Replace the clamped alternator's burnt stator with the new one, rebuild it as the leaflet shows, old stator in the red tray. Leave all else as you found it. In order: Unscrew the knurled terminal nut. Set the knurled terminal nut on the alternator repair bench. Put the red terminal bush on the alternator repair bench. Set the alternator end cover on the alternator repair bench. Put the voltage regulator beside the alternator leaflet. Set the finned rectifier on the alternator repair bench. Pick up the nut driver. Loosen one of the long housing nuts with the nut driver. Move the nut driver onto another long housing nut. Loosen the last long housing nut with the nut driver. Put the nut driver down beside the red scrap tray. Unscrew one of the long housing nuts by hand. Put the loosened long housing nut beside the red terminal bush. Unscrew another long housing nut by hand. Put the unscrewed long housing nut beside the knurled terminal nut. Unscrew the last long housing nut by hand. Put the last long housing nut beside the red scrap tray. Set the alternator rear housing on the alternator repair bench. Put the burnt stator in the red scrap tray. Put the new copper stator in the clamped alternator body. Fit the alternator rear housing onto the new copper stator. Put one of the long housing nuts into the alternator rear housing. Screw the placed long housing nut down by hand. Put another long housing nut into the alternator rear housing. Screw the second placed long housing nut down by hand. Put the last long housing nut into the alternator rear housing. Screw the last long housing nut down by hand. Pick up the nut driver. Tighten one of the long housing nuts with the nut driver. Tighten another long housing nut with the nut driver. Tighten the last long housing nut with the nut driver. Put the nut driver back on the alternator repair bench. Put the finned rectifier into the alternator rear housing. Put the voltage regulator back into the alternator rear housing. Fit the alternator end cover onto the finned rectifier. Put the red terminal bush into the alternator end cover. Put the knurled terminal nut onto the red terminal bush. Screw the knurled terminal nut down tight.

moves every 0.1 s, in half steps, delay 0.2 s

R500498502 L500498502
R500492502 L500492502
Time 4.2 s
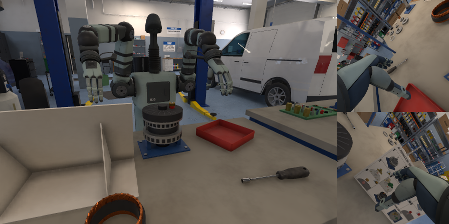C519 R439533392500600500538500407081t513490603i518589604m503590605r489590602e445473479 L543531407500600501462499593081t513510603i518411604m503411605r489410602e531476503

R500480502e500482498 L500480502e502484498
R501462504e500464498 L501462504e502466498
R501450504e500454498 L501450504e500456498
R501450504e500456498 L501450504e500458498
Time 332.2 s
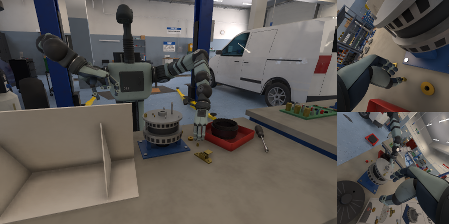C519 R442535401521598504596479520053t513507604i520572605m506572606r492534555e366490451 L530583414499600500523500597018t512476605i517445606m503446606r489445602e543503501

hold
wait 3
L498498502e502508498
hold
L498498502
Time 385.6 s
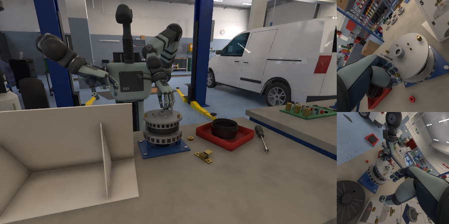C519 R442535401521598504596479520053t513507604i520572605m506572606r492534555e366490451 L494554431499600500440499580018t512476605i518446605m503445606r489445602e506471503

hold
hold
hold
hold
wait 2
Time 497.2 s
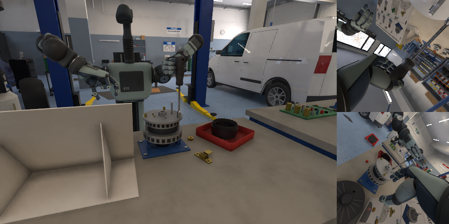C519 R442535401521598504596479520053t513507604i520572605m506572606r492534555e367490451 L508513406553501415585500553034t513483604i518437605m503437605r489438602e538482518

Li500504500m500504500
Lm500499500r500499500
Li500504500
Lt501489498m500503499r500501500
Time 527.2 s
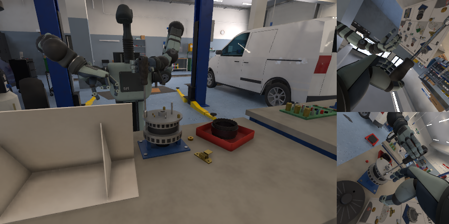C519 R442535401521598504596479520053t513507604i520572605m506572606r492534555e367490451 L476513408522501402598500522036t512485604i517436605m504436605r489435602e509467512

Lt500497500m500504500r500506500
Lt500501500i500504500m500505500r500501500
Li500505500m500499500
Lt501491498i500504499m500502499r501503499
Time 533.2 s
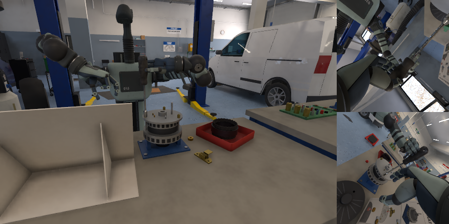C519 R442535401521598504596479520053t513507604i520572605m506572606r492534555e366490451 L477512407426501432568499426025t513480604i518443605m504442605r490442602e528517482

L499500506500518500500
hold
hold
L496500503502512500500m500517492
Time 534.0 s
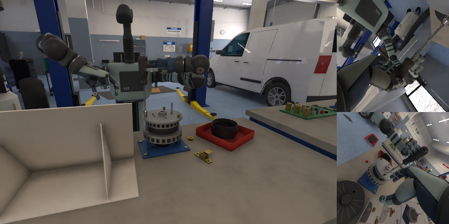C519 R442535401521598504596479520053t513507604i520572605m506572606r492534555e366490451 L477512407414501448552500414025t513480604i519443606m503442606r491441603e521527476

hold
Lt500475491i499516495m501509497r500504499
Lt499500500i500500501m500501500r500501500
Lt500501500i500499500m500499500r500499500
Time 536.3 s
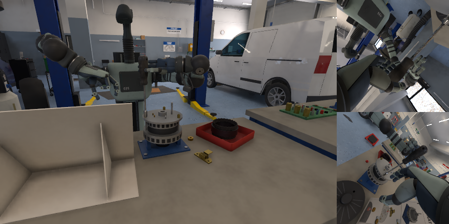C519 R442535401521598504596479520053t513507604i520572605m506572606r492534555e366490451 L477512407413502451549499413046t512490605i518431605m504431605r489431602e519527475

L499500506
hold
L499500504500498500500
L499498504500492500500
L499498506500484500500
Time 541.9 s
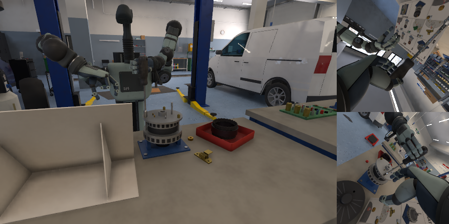C519 R442535401521598504596479520053t513507604i520572605m506572606r492534555e367490451 L476513408530500405595500530026t513480604i519442605m504441605r490442602e506466513

L502486500
L500492502500502500500
L501500504498514500500
L505504503498526500500
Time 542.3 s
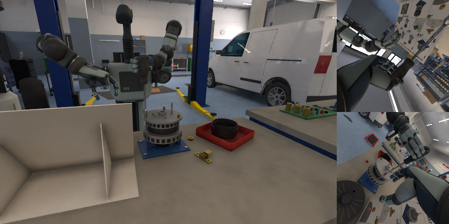C519 R442535401521598504596479520053t513507604i520572605m506572606r492534555e367490451 L476512408530502405595500530025t513480604i520442605m504441605r490442602e506465514

L507504503498530500500
L507504503500532500500
L505502503500534500500
L504502501500532498500
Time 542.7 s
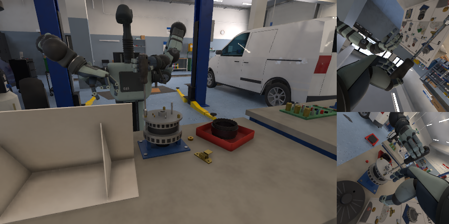C519 R442535401521598504596479520053t513507604i520572605m506572606r492534555e367490451 L476512408519501402598500519025t513480604i520443605m504441605r490442602e513468512

L502502502500520498500t507457475i497529487m500517493r500510497
L500502502500510500500
hold
L498502502
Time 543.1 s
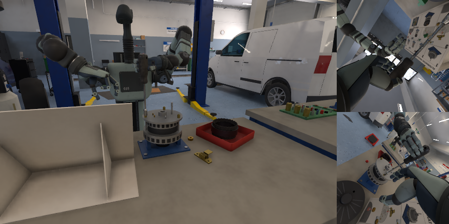C519 R442535401521598504596479520053t513507604i520572605m506572606r492534555e367490451 L477512408497501400600500497024t513478604i519442605m504441606r490442603e520473509

L498502502500504500500
L500502502500518500500
L502502502502530502500
L504502501500524502500
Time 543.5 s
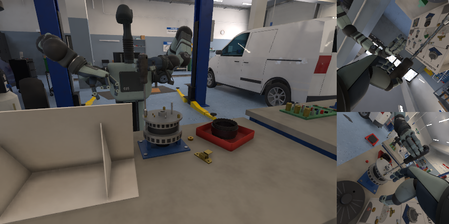C519 R442535401521598504596479520053t513507604i520572605m506572606r492534555e367490451 L476512408496501400600499496024t513478604i518442605m503441606r489442603e520473509

L500502502t506458476r501511496
L496502503500504500500
hold
L498502502500504500500
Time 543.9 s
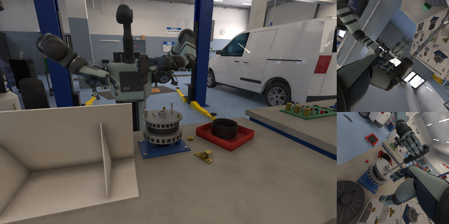C519 R442535401521598504596479520053t513507604i520572605m506572606r492534555e367490451 L477512408483501401599500483023t513477603i518442606m503441606r489441603e524477507

L500502502500512500500
L500502502502520502500
L500502502502518502500
hold
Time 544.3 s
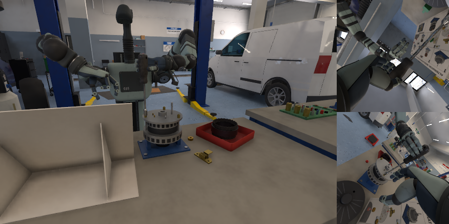C519 R442535401521598504596479520053t513507604i520572605m506572606r492534555e367490451 L477512408479501402598499479023t513477603i518442606m503441606r489442602e524477506

Lt507460478i499530486m501518492
hold
hold
L498502502500512500500
L500502502500520500500
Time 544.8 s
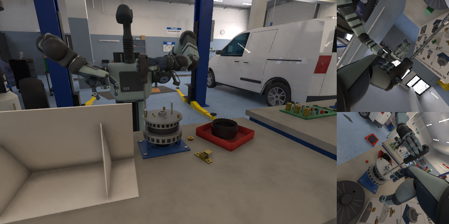C519 R442535401521598504596479520053t513507604i520572605m506572606r492534555e367490451 L477512408475501403597500475023t513477603i517442606m504441606r489441602e525479505

L500502502500518502500
hold
hold
L496502503500504500500
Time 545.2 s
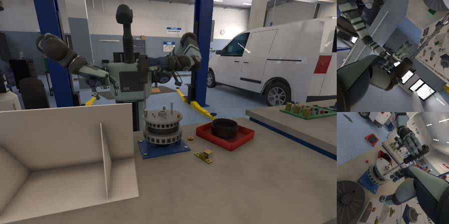C519 R442535401521598504596479520053t513507604i520572605m506572606r492534555e367490451 L477512408467501406594500467023t513477603i517442606m504441606r489441602e527482503

L498502502500506500500
L498502502500520500500
L500502502502530502500
L502502502502524502500
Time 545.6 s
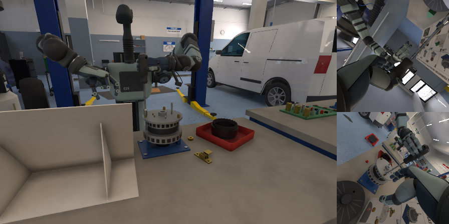C519 R442535401521598504596479520053t513507604i520572605m506572606r492534555e367490451 L477512408466501406594499466023t513477603i517442606m504441606r489442602e527482502

L501502504500514500500
L497502505
hold
L496502503500506502500
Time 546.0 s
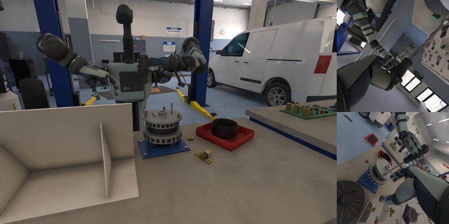C519 R442535401521598504596479520053t513507604i520572605m506572606r492534555e367490451 L477512407454501411589499454023t513477603i517442606m504441606r489442602e529488498

L498502502502520502500t505460478r502512496
L500502502502530500500e518568460
L500504502500524500500
L501504504
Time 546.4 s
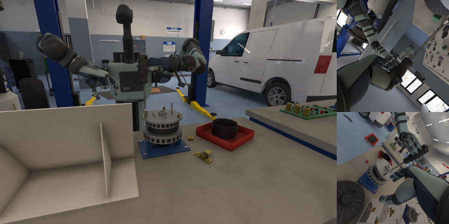C519 R442535401521598504596479520053t513507604i520572605m506572606r492534555e367490451 L477512407450501413587500450023t513477603i517442606m504441606r489442602e529490496

hold
hold
L495502503502522500500
L498504502502534500500e502606442
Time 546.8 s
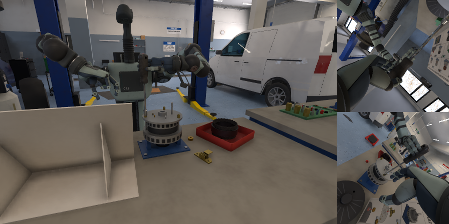C519 R442535401521598504596479520053t513507604i520572605m506572606r492534555e366490451 L477512407443501418582499443022t513477603i517442606m504441606r490442602e531496493

L502504502500526502500
L503504505
L496504509500506500500t505461480m500518491
hold
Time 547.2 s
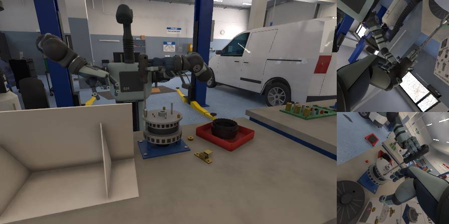C519 R442535401521598504596479520053t513507604i520572605m506572606r492534555e367490451 L477512407432501426574500432022t513477603i517442606m504442606r490441602e532508487

hold
L493502506500516500500
L493502506500524498500
L498504502500526500500
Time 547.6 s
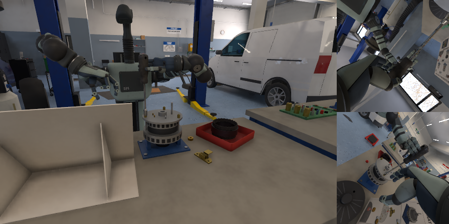C519 R442535401521598504596479520053t513507604i520572605m506572606r492534555e366490451 L477512407432501427573500432022t513477603i517442606m504441606r490441602e532509487

L499506506502520502500
hold
hold
hold
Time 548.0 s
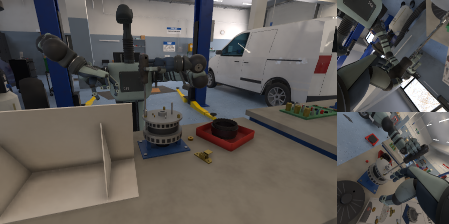C519 R442535401521598504596479520053t513507604i520572605m506572606r492534555e366490451 L476512407422501437563499422021t513477603i517444605m504443605r490443602e526523479

L501506506t504464484i500523490m500513494r500508497
Lt501484496i500510497m500506498r500504499
Lt501500500i501500500m501500500r501500500
Lt501500500i501499500m501499500r501499500
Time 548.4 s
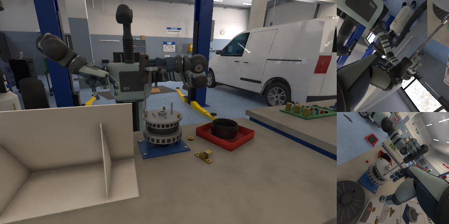C519 R442535401521598504596479520053t513507604i520572605m506572606r492534555e367490451 L476512407421501438562500421021t513478603i517444605m504443605r490443602e526524479

Lt501500500
Lt501500500i500499500m500499500r500499500
Lt501501500i500498500m500498500r500498500
Lt501505500i500494500m500494500r500494500
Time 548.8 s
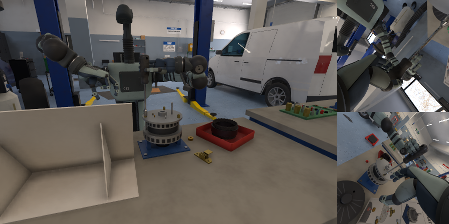C519 R442535401521598504596479520053t513507604i520572605m506572606r492534555e367490451 L477513407421501439561500421025t512480604i517442605m504442605r490442602e526524479

Lt500509500i500491500m500491500r500491500
Lt500509500i501491500m499491500r499492500
Li501495500m499495500
hold
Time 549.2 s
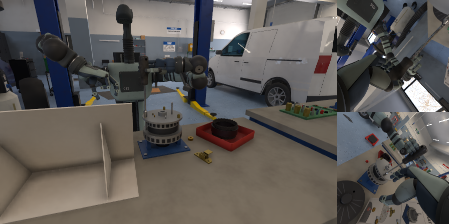C519 R442535401521598504596479520053t513507604i520572605m506572606r492534555e366490451 L477513407421501439561500421032t513483604i517438606m504438605r490438602e526524479

Lt500501501
hold
hold
hold
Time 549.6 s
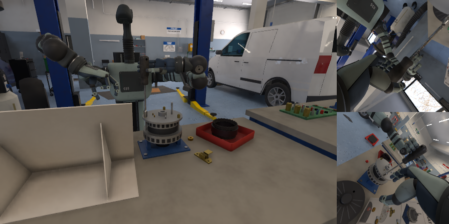C519 R442535401521598504596479520053t513507604i520572605m506572606r492534555e366490451 L477513407421501439561500421046t513490604i518432606m503431605r489431602e526524479

hold
hold
hold
L497498507
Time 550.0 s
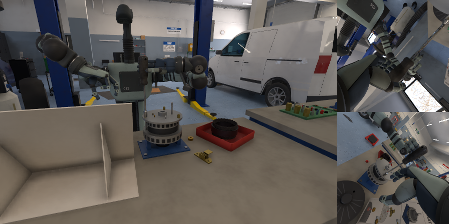C519 R442535401521598504596479520053t513507604i520572605m506572606r492534555e366490451 L477513407421501439561500421046t513490605i518432606m503431605r489431602e526524479

hold
hold
hold
L495498505500492500500
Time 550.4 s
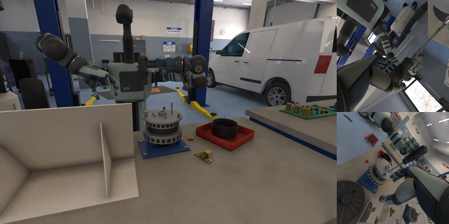C519 R442535401521598504596479520053t513507604i520572605m506572606r492534555e366490451 L476513408421501439561500421046t513490605i518432606m503431605r489431602e526524479

L495498507498486500500e515466513
L496498509498484500500
L498500511500482500500e523428532
L500500510500478502500e523418542
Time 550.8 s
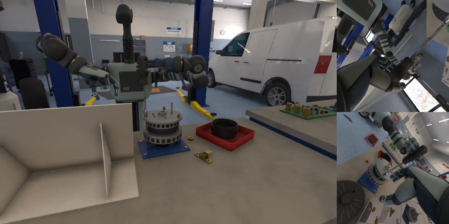C519 R442535401521598504596479520053t513507604i520572605m506572606r492534555e366490451 L476512407423501436564500423046t513490605i518432606m503431605r489431602e527520481

L502502508498472502500e518416549
L501502506498468500500e508422549
L499502506500470500500
L499502506500474500500
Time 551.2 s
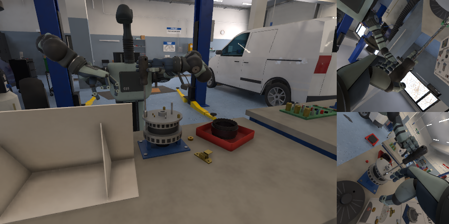C519 R442535401521598504596479520053t513507604i520572605m506572606r492534555e366490451 L476513408433500426574500433046t513490605i518432606m503431605r489431602e532503490

L499502504500480500500
L498502502500486500500
L498500502
hold
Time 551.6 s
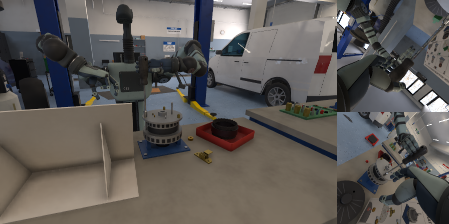C519 R442535401521598504596479520053t513507604i520572605m506572606r492534555e367490451 L477513408451500413587500451046t513490605i518432606m503431605r489431602e532491498

Li500501500m500501500r500501500
Lt500496500i500504500m500504500r500504500
Lt500495500i500505500m500505500r500505500
Li500505500m500505500r500505500
Lt500495500i500506500m500505500r500505500
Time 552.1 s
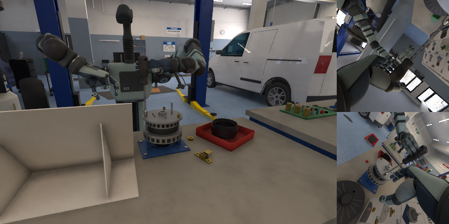C519 R442535401521598504596479520053t513507604i520572605m506572606r492534555e367490451 L477514408454500411589500454046t513490605i518432606m503432605r489432602e531489499

Lt500495500i500506500m500505500r500505500
Lt500495500i500506500m500505500r500505500
Lt500495500i500506500m500505500r500505500
Lt500499500i500502500m500505500r500505500
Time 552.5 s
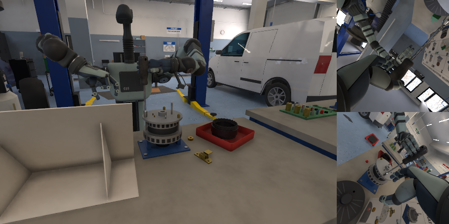C519 R442535401521598504596479520053t513507604i520572605m506572606r492534555e367490451 L477513408454500411589500454031t513484605i518440606m503439605r489439602e531489499

Lt500497499i500503499m500501499r500505500
Lt501483495i500509497m500503498r500506500
Lt503470490i499515495m500506497r500503499
Lt504464485i499519493m501509497r501506498
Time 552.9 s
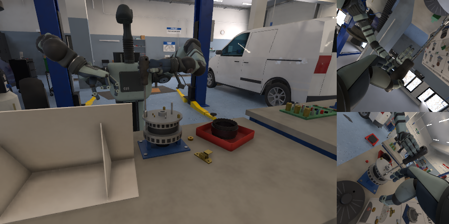C519 R442535401521598504596479520053t513507604i520572605m506572606r492534555e367490451 L477513408454500411589500454027t513483605i518443606m503443606r489444602e531489499

hold
Lt503466486
hold
hold
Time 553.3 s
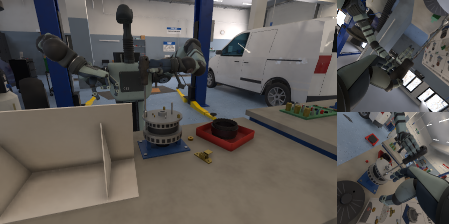C519 R442535401521598504596479520053t513507604i520572605m506572606r492534555e367490451 L477513408454500411589500454023t513480604i518444605m504444605r490444603e531489499

L501484504
L501470504
L499464504
L499472504
L498482502
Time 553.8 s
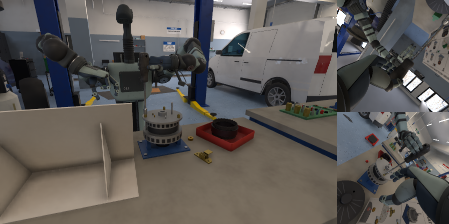C519 R442535401521598504596479520053t513507604i520572605m506572606r492534555e367490451 L477511408454500411589500454023t513480604i518444605m504444605r490444603e531488500

L500492502
hold
hold
hold
hold
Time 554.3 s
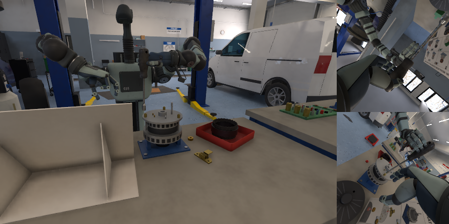C519 R442535401521598504596479520053t513507604i520572605m506572606r492534555e367490451 L477507408454500411589500454023t514480604i518444605m504444605r490445603e531487500

L503498505504492499500
L506498507509486496500
L506496509515480493500
L506496511519474492500
L511496512521470494500
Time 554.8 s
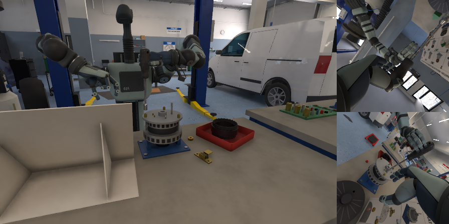C519 R442535401521598504596479520053t513507604i520572605m506572606r492534555e367490451 L478507408458503409591500458023t514480604i518444605m504444605r490445603e530484503

L513496512523470493500
L510498510524470495500
L510498508524468497500
L510498508524468497500
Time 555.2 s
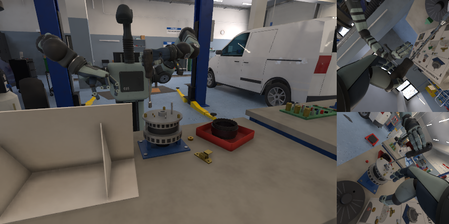C519 R442535401521598504596479520053t513507604i520572605m506572606r492534555e366490451 L480507410477519404597500477023t514480604i518444605m504444605r490445603e525474512

L510496510524470499500
L510496510523470501500t501467486m500508497r500507497
L512496508523470501500
L512498508525470503500
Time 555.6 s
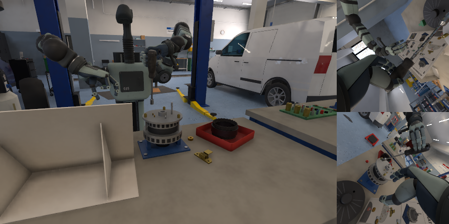C519 R442535401521598504596479520053t513507604i520572605m506572606r492534555e367490451 L484508412502538408600500502023t514480604i518444605m504444605r490445602e517467520

L512498508523470503500r501505498
L512498508524470505500
L512498508524470507500
L512496508522470508500
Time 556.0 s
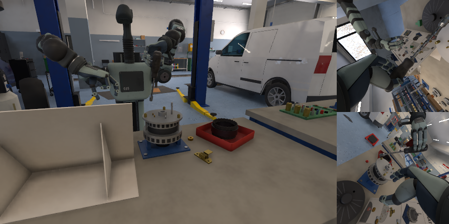C519 R442535401521598504596479520053t513507604i520572605m506572606r492534555e367490451 L487508413520553418597500524023t514480604i518444605m504444605r489445602e509462524

L513498505520470508500
L513498505520470510500
L514498507521470512500
L514498507521470512500t500467487
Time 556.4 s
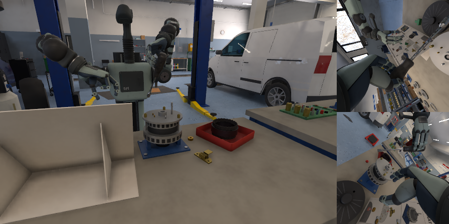C519 R442535401521598504596479520053t513507604i520572605m506572606r492534555e367490451 L490509414533567434589500545023t514480604i518444605m504444605r490445602e502460525

L516498507519468514500
L518500507517468515500
L518498509518470517500
L518498509518470517500
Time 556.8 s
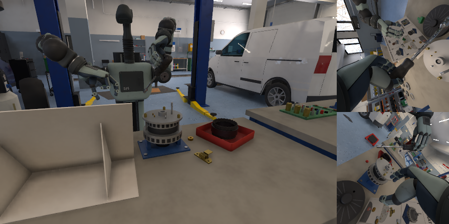C519 R442535401521598504596479520053t513507604i520572605m506572606r492534555e367490451 L493509416539579453577500564023t514480604i518444605m504444605r490445602e498460524

L520500508516470517500
L520500508514470518500
L522500510512470520500
L525500511512470520500
